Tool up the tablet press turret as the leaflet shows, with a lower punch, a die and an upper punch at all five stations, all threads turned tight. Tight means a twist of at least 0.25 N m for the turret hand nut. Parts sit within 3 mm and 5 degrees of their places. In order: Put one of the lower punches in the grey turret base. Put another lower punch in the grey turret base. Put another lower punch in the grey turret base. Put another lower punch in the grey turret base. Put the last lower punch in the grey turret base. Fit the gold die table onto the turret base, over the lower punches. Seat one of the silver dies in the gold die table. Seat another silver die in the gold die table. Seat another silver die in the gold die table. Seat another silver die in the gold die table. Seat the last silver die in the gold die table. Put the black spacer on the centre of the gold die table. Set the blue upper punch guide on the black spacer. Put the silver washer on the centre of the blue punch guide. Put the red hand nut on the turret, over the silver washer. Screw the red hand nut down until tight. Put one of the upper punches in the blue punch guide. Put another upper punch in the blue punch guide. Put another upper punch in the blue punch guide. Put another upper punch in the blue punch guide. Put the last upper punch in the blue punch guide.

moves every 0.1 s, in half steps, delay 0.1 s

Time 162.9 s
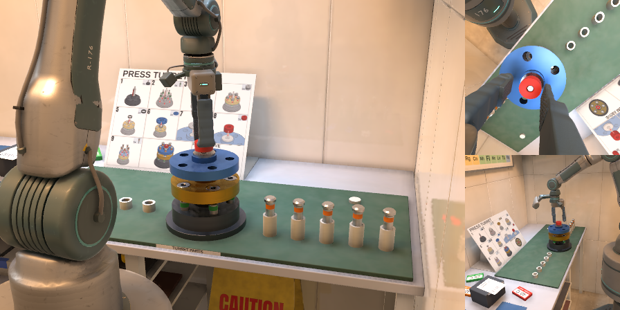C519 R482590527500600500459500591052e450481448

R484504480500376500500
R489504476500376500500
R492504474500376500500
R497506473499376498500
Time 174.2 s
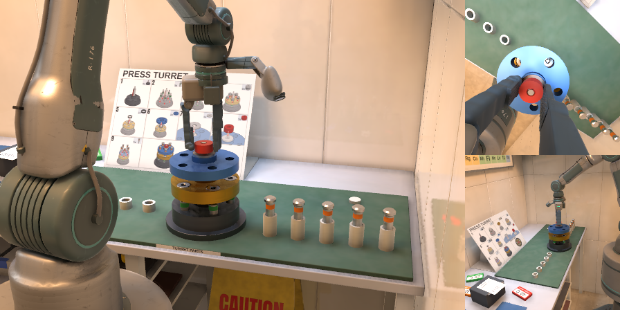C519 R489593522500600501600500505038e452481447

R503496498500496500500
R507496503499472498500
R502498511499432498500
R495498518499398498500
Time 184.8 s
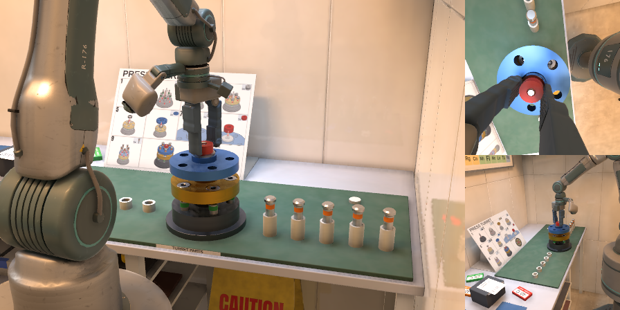C519 R480594519501600499418500443038e449480444

R496496515503616501500
R501496516503616501500
R504496517504616499500
R507496514504616499500
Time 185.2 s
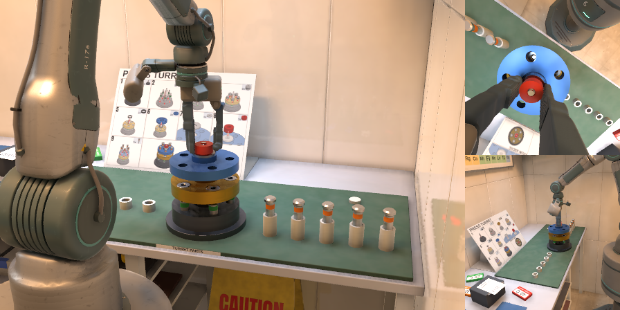C519 R479594522500600499402500521038e450480447

R511496512504616499500
R514496510502616499500
R516496506502616499500
R518496502502616499500
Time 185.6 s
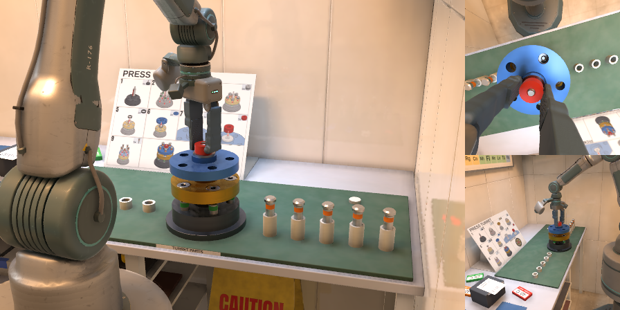C519 R482594526500600500448500586037e451481449

R519496499502614499500
R518496495503614501500
R518496491503616501500
R517496489502616499500
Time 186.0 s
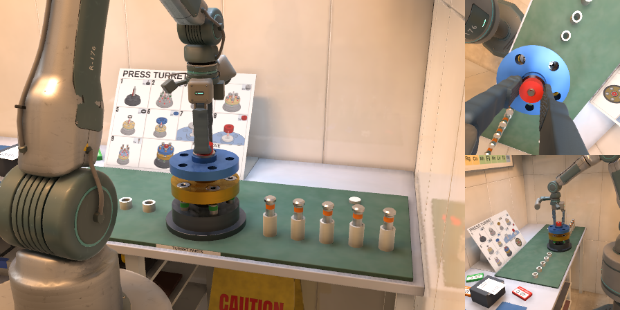C519 R485594526500600500526500597037e452482450

R514496486500616500500
R512496482500616500500
R508496480500616500500
R506496479500608500500
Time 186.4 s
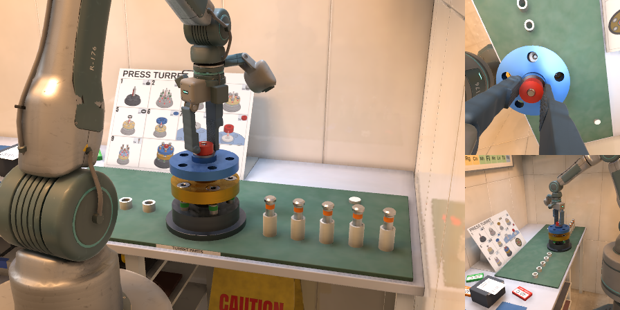C519 R488594524500600501589500547037e453481448

R502496484500570500500
hold
hold
hold
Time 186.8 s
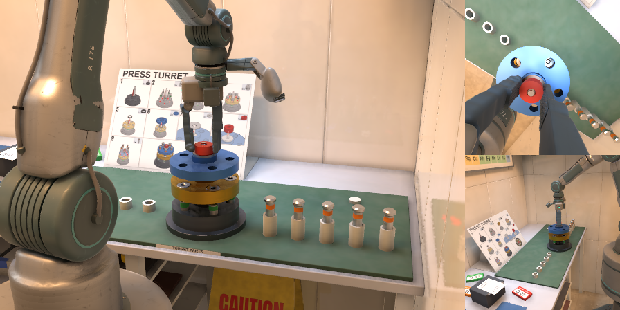C519 R489594522500600501600500507037e452481447

R499496496498506501514
R499496496498510501500
R503496498500496500500
R507498503500472500500
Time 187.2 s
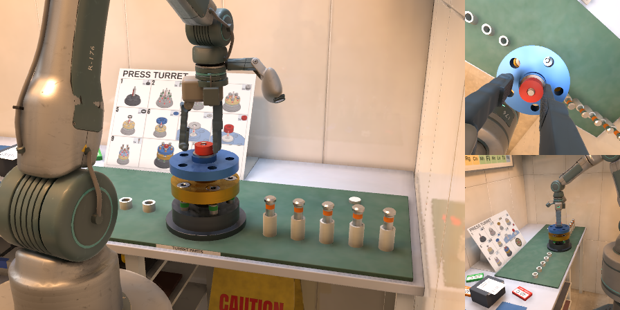C519 R489594522500600500600500504051e453481447

R503498512499432498500
R495498518499400498500
R486498519500382500500
R484498516500378500500
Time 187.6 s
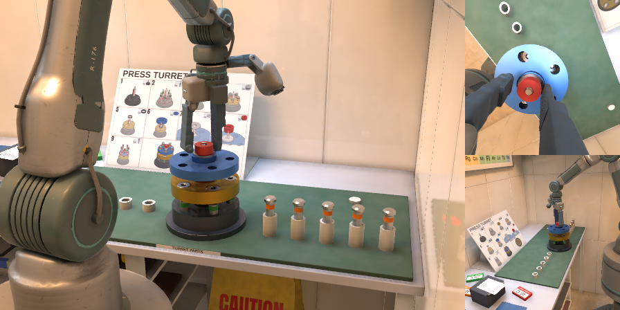C519 R489594525500600500579500561051e453482450

R480498513502378499500
R477498508502380499500
R475498502500380500500
R476498497500380500500
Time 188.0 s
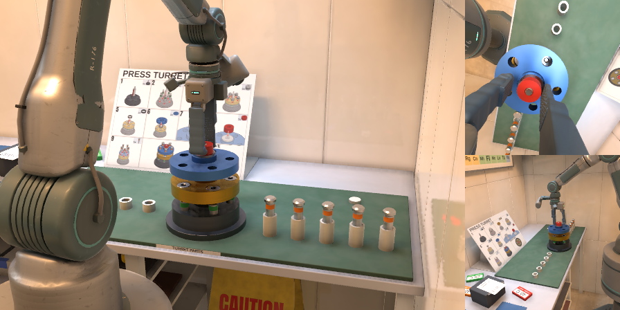C519 R484594527501600500506500600051e452482450

R477498494500378500500
R478496488500378500500
R480498485500380500500
R484498480498380501500
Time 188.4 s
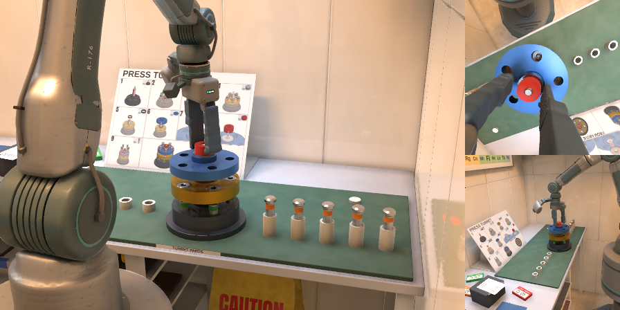C519 R480594525501600500429500570051e450481448

R489498476498380501500
R492498474500380500500
R499498474500380500500
R504498473499380498500
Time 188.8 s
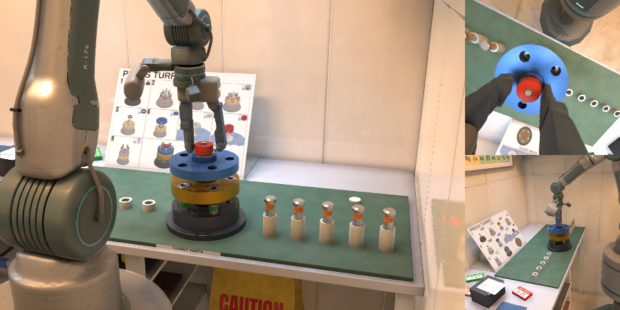C519 R478594521500600501400500493051e448480444

R508498476499378498500
R512498478497378499500
R517498482497380499500
R522496486499380498500
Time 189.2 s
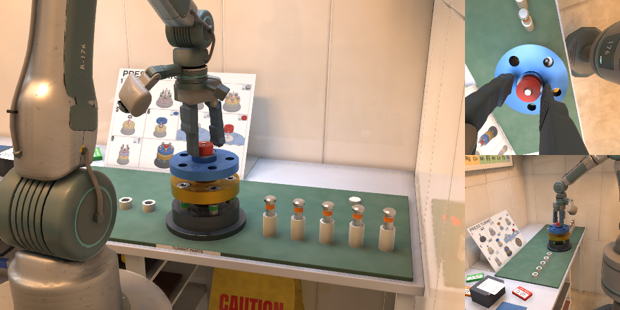C519 R480594517500600500440500420051e449479442

R522496490499380498500
R523496494499378498500
R523498499499378498500
R522498504501384497493
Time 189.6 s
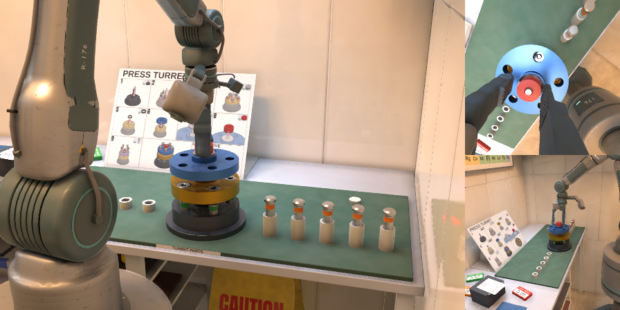C519 R485594516499600500521500402051e450479442

R513498508501414497500
R504498509501450497477
R497498507499486498500
R498498497499508498500
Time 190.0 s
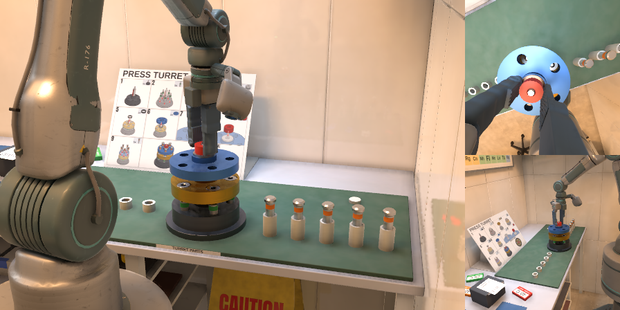C519 R487594518500600500559500420037e451480444

R498498497500512500500
hold
hold
R491498494500550500500
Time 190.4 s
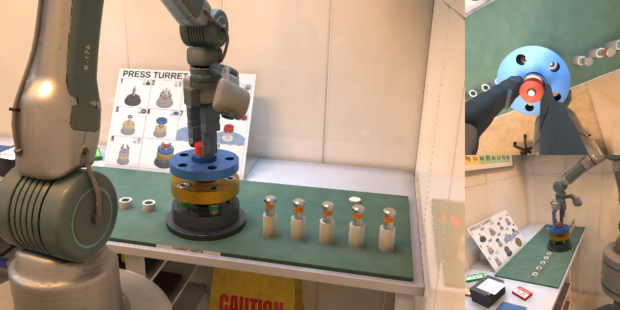C519 R487594518500600500555500417036e451480444

R484498491501598502500
R481498493503622501500
R481498496501622502500
R481498501501624502490
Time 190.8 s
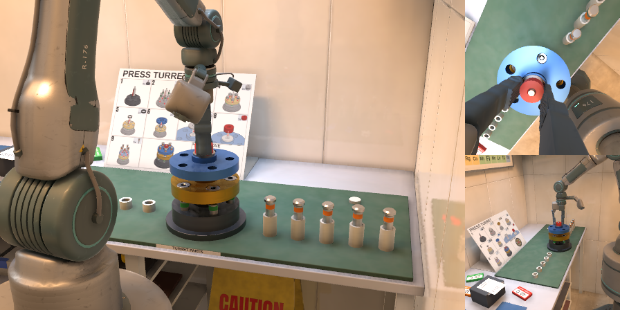C519 R483594517501600500483500401036e449479443

R482498505502624503500
R484498508504624502500
R486498512504624502500
R490498514503622501500
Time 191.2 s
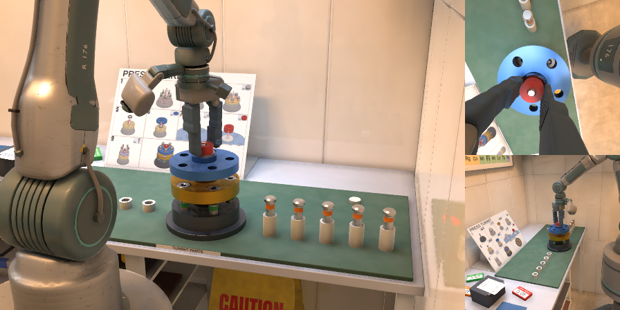C519 R480594519501600499414500450036e449479444

R494498516503622501500
R498498516503624501500
R503498515503624501500
R507498514503624501500
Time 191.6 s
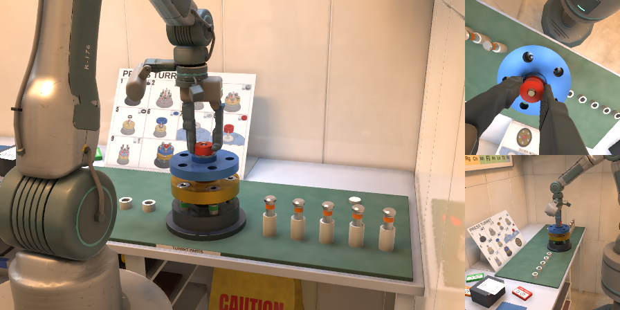C519 R480594523501600499406501533036e450480447

R511498512503624501500
R514496510503626501500
R514496507504620499500
R497498495500480500500
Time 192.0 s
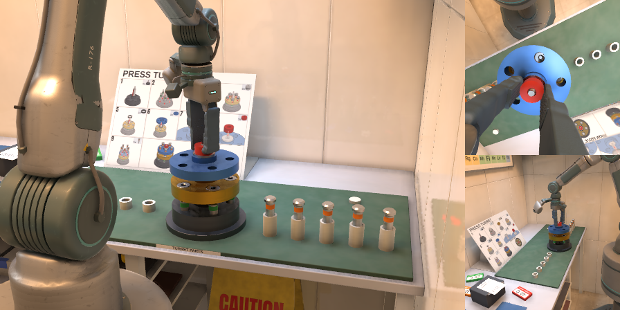C519 R482594526500600499462501593036e451481449

hold
hold
hold
hold
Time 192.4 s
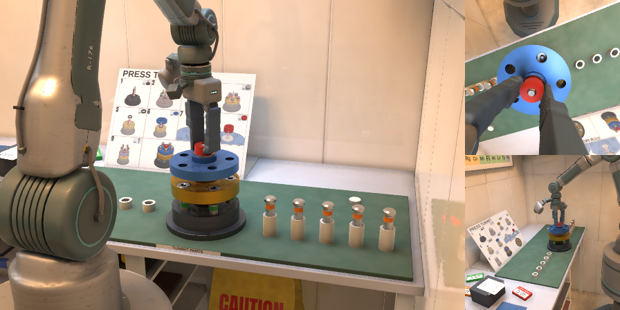C519 R481594525501600500438501579036e450481449

R502498499498522501500
R504498499498546501500
R507498500498564501500
R509498499500566500500
